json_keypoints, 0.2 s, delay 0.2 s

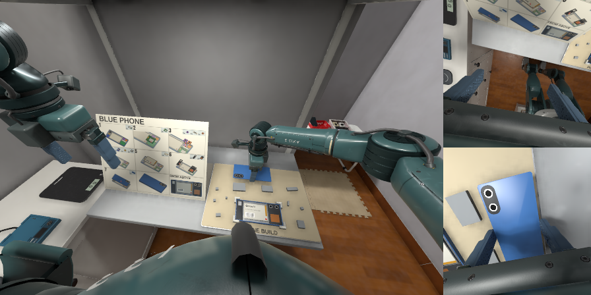R 523 -70 33, 0 0 -100, 100 -1 0, 76. L 290 324 306, 1 -1 -100, 0 -100 1, 110. Base. Camera 112 10 542, 73 9 -68, 13 -99 0
{"right": {"points": [523.5, -70.8, 152.9, 475.3, -70.0, 33.1, 570.9, -70.5, 32.8]}, "left": {"points": [289.4, 324.5, 425.7, 290.1, 258.9, 306.0, 290.0, 388.9, 305.4]}, "base": [0.0, 0.0, 0.000]}

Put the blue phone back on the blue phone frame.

{"right": {"points": [518.4, -71.4, 172.7, 472.1, -75.1, 52.8, 563.9, -66.8, 52.5]}, "left": {"points": [289.2, 324.5, 425.9, 289.9, 258.9, 306.2, 289.8, 388.9, 305.6]}, "base": [-0.1, 0.0, 0.000]}
